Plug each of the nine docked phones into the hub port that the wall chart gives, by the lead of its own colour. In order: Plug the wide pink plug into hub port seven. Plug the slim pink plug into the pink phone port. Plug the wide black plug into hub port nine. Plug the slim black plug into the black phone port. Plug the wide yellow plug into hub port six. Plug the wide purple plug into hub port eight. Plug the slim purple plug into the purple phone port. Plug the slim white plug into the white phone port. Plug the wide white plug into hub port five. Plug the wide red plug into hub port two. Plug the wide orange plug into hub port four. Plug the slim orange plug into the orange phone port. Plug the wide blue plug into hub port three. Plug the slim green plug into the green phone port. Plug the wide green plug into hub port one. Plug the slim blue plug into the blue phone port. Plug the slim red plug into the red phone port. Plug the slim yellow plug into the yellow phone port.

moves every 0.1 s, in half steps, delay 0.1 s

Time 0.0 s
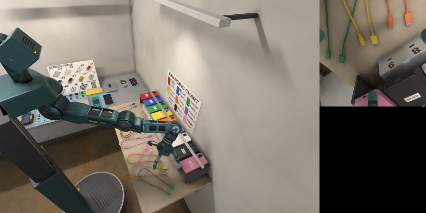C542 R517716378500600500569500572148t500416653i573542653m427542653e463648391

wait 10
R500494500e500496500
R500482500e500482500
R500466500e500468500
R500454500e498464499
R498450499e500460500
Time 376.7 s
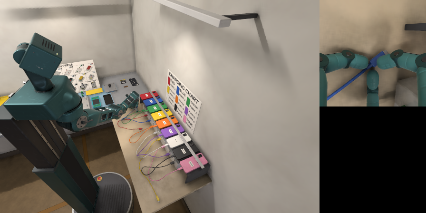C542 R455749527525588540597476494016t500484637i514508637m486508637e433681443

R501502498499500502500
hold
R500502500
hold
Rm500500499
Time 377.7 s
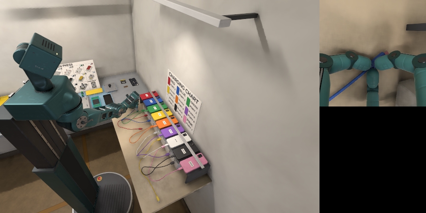C542 R455749527524589539597477494007t500489637i510506637m489506637e434680444

Rt500504497i495497496m506496496
Rt500504497m507496496
Rt500504497i497498498
Rt500504498i497498499
Rt500503498i498499499m505497497
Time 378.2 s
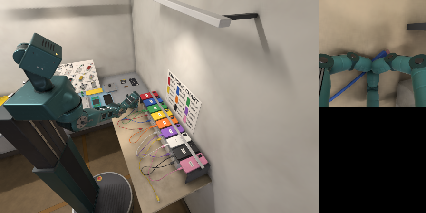C542 R455750527524589539597477494002t500490636i506503633m491505636e434679444

Ri499499500m504498498
Ri498499499m505497497
R499498502502500496500t500508495i492496495m511494492
R500490500503502495500t500513490i486492488m517490485
R501480494503508497500t500515489i484491486m519489483
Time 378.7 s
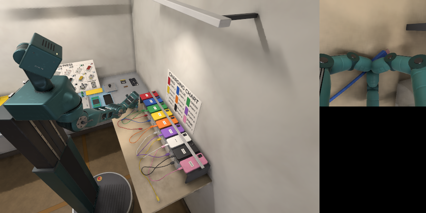C542 R455749527526588539597475493001t500490636i505503634m491505636e432682443

R503470488501514503500t500512491i488493490m515491487
R507462481501520503500t500511492i489494491m514492488
R510454474503526499500
R512456468502530496500t500512491i488493490m515491487
R515456467502530496500t500513490i486492488m517490485
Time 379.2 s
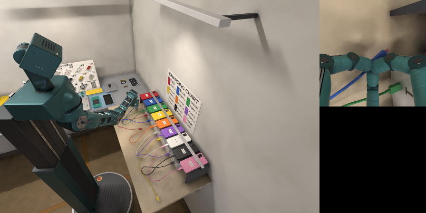C542 R457740522532588536594475476001t500490636i505503634m491505636e430689437

R517458464503530497500t500515489i485491486m519489483
R519460463503530497500t500515488i484491485m520489482
R518462464503528495500t500516488m520489481
R518462466503528495500t500514489i485491486m518489483
R518464471502526496500t500512491i487493489m516491486
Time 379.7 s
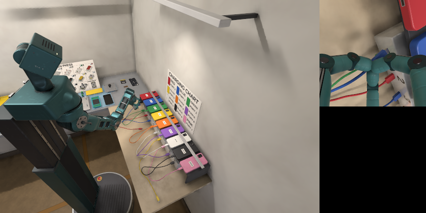C542 R462728512544585528583473451000t500491637i505503635m491505637e428697430

R520468476502524496500i488493490m515491487
R519480487501516498500
R517490497500508500500
R513494501
hold
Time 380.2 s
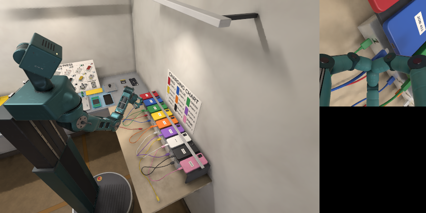C542 R467722508549584522574473439000t500491637i505503635m491505637e428697429

hold
hold
hold
R502500501499502497500
R505502503497504497500
R506502505496502498500
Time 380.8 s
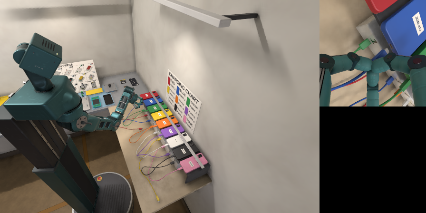C542 R467722508550584521574472438000t500491637i505503635m491505637e428697430

R506500505
R509500504
R512500503
R513500506
R515500507i487493489m516491486
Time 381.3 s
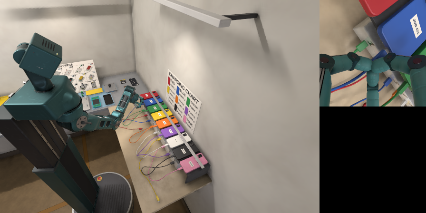C542 R469723509550584519573471438000t500491637i505503635m491505637e429695431

R519500507t500514489i486492487m518490484
R521500507t500515488i484491485m519489482
Rt500516487i483490484m520488481
hold
R508500502
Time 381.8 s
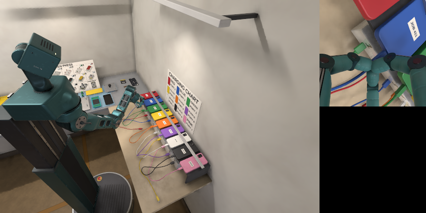C542 R471723510550584519573471438000t500491637i505503634m491505637e430694432

R503500499
R501500498
R499500497
hold
hold
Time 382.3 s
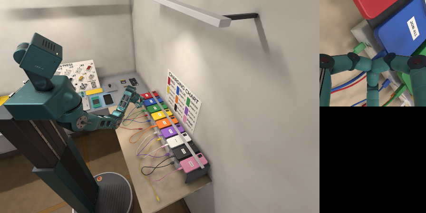C542 R471722509550584520573471438000t500491637i505503635m491505637e430695431

Rt500513490i487492488m516490485
Rt500512491i488493490m515491487
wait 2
R498500499
hold
R496500498
Rt500514490i486492488m517490485
Rt500515488i484491485m519489482
Rt500516487i483490484m520488480
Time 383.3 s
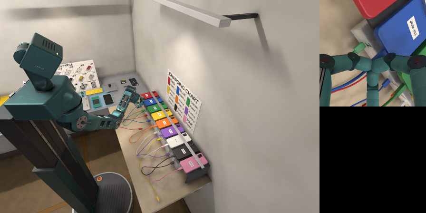C542 R471722509551584520573471438000t500491637i505503635m491505637e429695431

Rt500514488i485491485m518489482
Rt500506493i494496493m510494490
Rt500497498i504503500m499501497
Rt500493499i509505501m495503499
Rt500493500m494504500
Rt500495501
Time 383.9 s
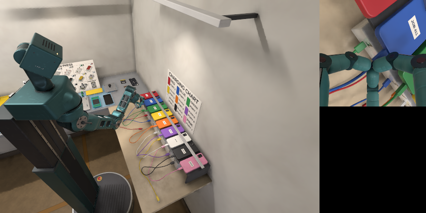C542 R470723509550584520573471438009t500486636i510506635m489506636e429695431

Rt500499501i502501501m498501501
hold
R496496498t500501500
R488486492
R473478481500502500500
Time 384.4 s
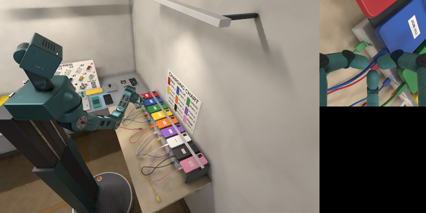C542 R469722509550584520573471438016t500484637i514508636m486508637e429695431

R462474467500506500500
R467480443499510502500
R486490416500514504500
R501498397499516506500
R507500389499516506500
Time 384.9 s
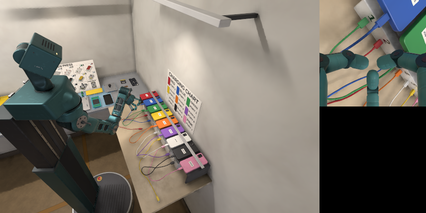C542 R463717494550585516568473432015t500484636i514508636m486508637e425701425

R508504391498516504500
R507510393498518504500
R504534409498518505500
R504570438499518506500
R504590462499518506500
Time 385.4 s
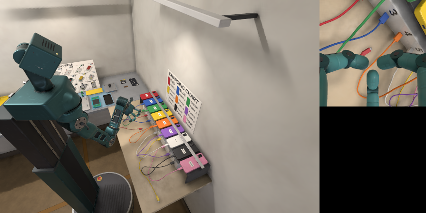C542 R464722467548587509558476423015t500484636i514508636m486508637e422711408

R502590477498514504500
R499572488499510502500
R498550495499508502500
R498528499
R500510500
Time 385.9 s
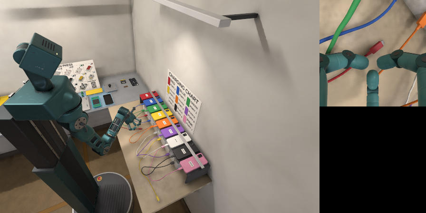C542 R464741462546589503550477417015t500484636i514508636m486508637e416715396

hold
hold
R500500500
R506508501
R514522502
R518528504
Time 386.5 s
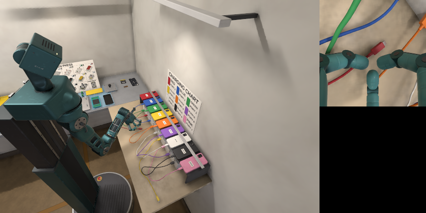C542 R464743462546589503550477417015t500484636i514508636m486508637e416715395

R516524503
R511520501502498501500
R506516501
R504510500500500500500
R502504501
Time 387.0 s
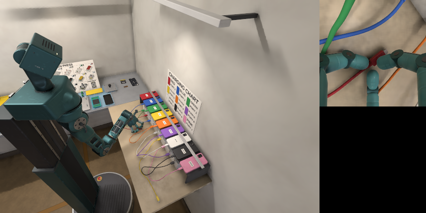C542 R468749463545589504551477417015t500484636i514508636m486508637e416715394

hold
hold
Rt500505500i496498500m505497500
R500502500
Rt500500499i499500499m501499499
Rt500504497i494496496m506497496
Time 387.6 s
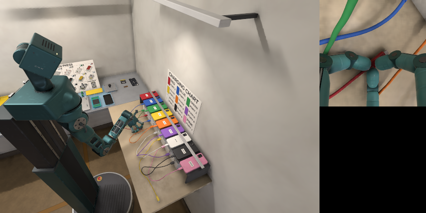C542 R468749463545589503551477417007t500488636i511506636m490506637e416715394

R500502500t500508495i489493492m511494492
Rt500513492i484491487m516491487
Ri488493491
Rt500510493i490494492m514492488
Rt500508495i492495495m512493491
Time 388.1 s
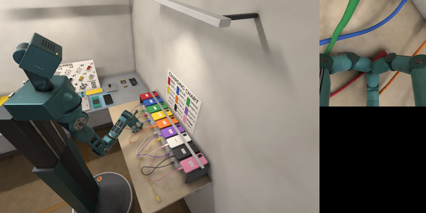C542 R468750463545589503551477417001t500490635i506503633m491505636e416715394

Rt500507496i494497496m509495493
Rt500505497i496498498m507496495
Rt500504498i498499499m506497496
Rt500503498i499499500m504498497
R498494499t500506496i495497497m508495494
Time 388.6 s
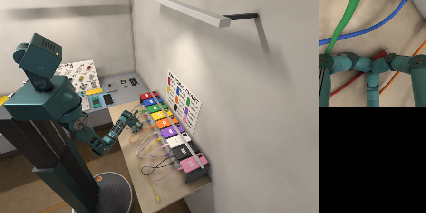C542 R468750463545589503551477417001t500490636i506503634m491505636e416715394

R496480498t500510493i490494492m513492489
R488460497501500498500m514492488
R478440494t500511492i489494491
R464426497499498497500m515491487
R451418506500498496500t500513491i487493489m517490485
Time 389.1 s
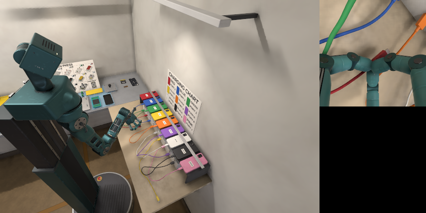C542 R465739462546589504551477417001t500490636i505503634m491505636e416715395

R444420521500500491500t500514489i485492487m518489483
R438428540500500485500t500515488i484491485m520489481
R436438554500498485500
R436448563501496489500
R444458569501488494500
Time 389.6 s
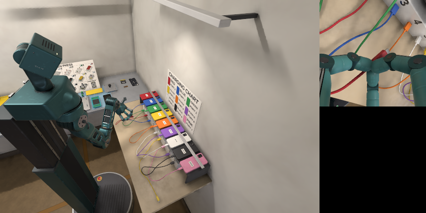C542 R449720471555583505550472418000t500491636i505503634m492505637e414713405

R457470570502474496500
R469482572501466498500
R480490572502466501500
R491496582501470503500
R502504591499478502500
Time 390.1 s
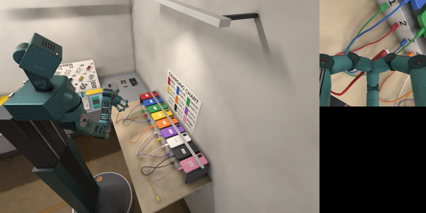C542 R440714492554582519568471432000t500491636i505503634m492505637e412707419

R511510600500486500500
R520516600
R534518595
R548520583
R555522567503500503500
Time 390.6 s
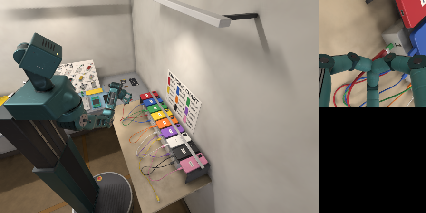C542 R445718518553582523573470438000t500491636i505503634m492505637e416696434

R554520551501500507500
R546516534499500506500
R536510518
R521506507501500503500
R508502502
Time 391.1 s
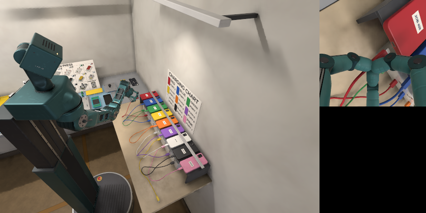C542 R457722528550584522574473438000t500491636i505503634m492505637e423686443

hold
hold
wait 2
R502500501
hold
hold
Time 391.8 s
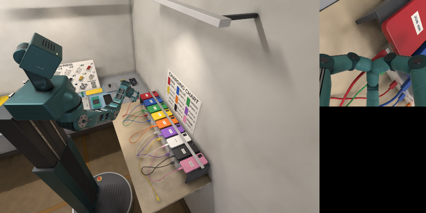C542 R457722528549584522574473438000t500491636i505503634m492505637e424685443

hold
R503500503497504503500
R506500505493506506500
R509498504
R507500503
R509500504
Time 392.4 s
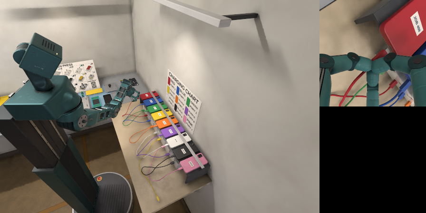C542 R459722529547586519573473437000t500491636i505503634m492505637e426681445

R511500505
R514498504
R517498506
R520500509
R520500509
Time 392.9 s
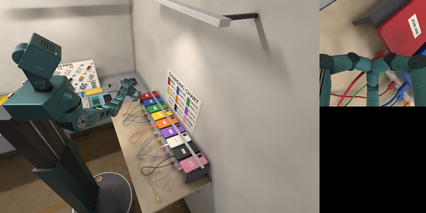C542 R460722530547586518573473437000t500491636i505503634m492505637e427679447

hold
hold
R510500502
R504500500
R501500498
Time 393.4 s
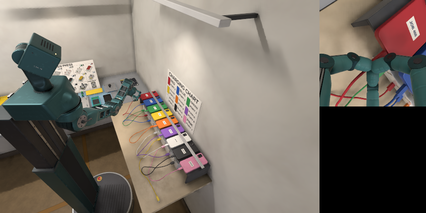C542 R461722531547586518573473437000t500491636i505503634m491505637e427678447

hold
R501500498
hold
R500500500
R500500500
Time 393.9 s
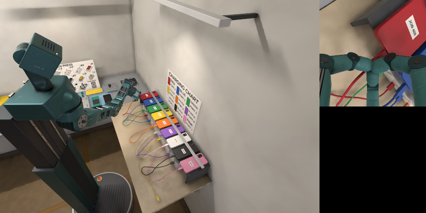C542 R461722530547586519573473437000t500491636i505503634m492505637e427680446

Rt500515488i484491485m520489481
Rt500510491i489494490m514492486
Rt500501497i500500498m504498495
Rt500494500i507504502m496502499
Rt500493500i508505502m494503500
Rt500493501i507504503m494504501
Rt500497500m496502501
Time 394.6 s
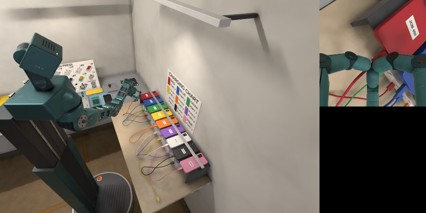C542 R461722530547586519573473437009t500486636i510506635m489506635e427679446

Rt500500501
R498498499t500501500m501500500
R491492496
R481486489
R470478475500506500500
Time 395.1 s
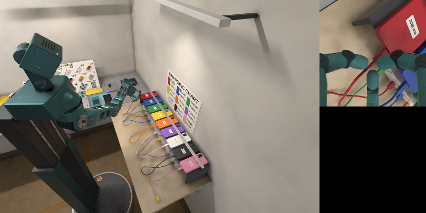C542 R459721530547586519573473437015t500484636i513508636m486508636e426680446

R468474459500510500500
R488482431500514500500
R513494405500518500500
R528500392500522500500
R531500393502522496500
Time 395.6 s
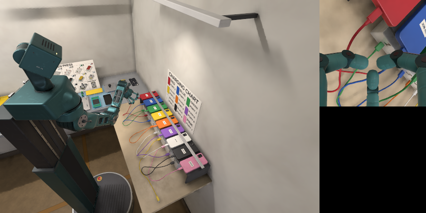C542 R457717509549586513564475427015t500484636i513508636m486508636e423695434

R531500393506522487500
R529502394510524478500
R529504393513524475500
R530504391514522474500
R530504391516522474500
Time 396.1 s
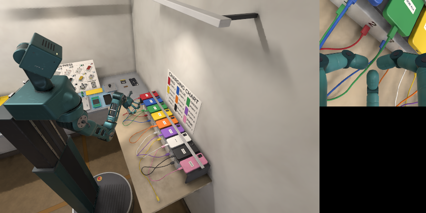C542 R465717483564576511546474415015t500484636i513508636m486508636e419708416

R529504393518522475500
R529502394518522475500
R528500396520520476500
R530500397522520475500
R530502397522518475500
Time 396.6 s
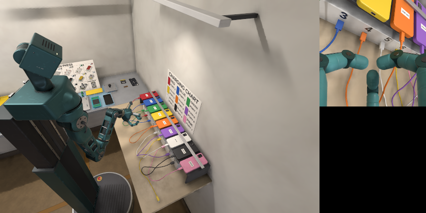C542 R473717455581559509523483404015t500484636i513508636m486508636e409717386

R531502393522518477500
R529502393523518478500
R528502401521516483500
R518502431513510491500
R508500473
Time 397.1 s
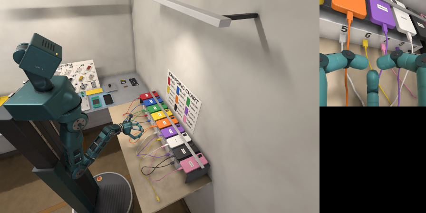C542 R481717426591541506506501400015t500484636i513508636m486508636e387713358

R503502497501502498500
hold
hold
R503498497497504503500
R510498493493508506500
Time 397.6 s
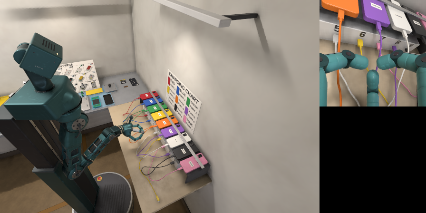C542 R481717425591541505505501400015t500484636i513508636m486508636e387713358

R519498487490514508500
R528500482488520512500
R532498477484524515500
R533498476484526517500
R528498478484524521500
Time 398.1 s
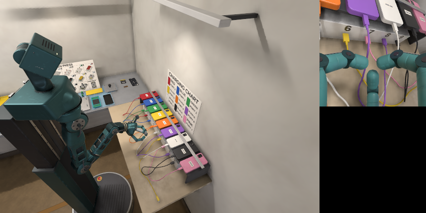C542 R488717419584551482486488402015t500484636i513508636m486508636e397717370

R521498483482518525500
R518498484481516527500
R516498483483516527500
R520498476485516528500
R523498464487516527500
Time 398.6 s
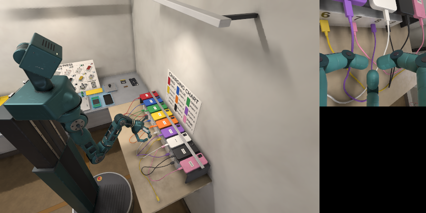C542 R493717414568563463477470407015t500484636i513508636m486508636e410717383

R528498440496520522500
R530498415506522516500
R530500401511524514500
R527500398512524512500
R523502396511522509500
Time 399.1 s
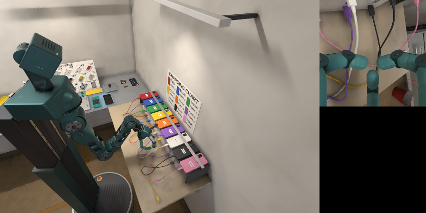C542 R499717394547575454466467412015t500484636i513508636m486508636e423715387

R521504397509520509500
R516504397511518505500
R510506397513516501500
R506506395513514500500
R506506395513514500500
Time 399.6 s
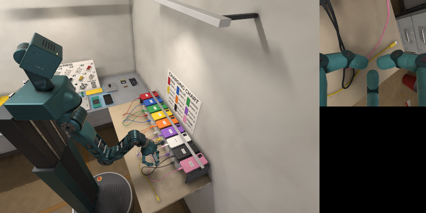C542 R503719366535583456453475415015t500484636i513508636m486508636e429714379

R508508396512514503500
R508518400510512507500
R508544420504510511500
R504572443500510515500
R503580469499508513500
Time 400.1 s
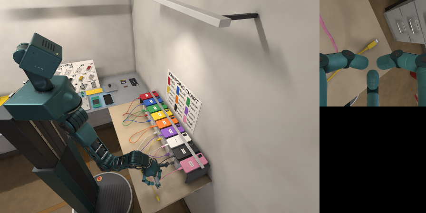C542 R505726340525588460445479419015t500484636i513508636m486508636e432713368

R501574487
R501558498500502500500
R500540500500502500500
R500520500
hold
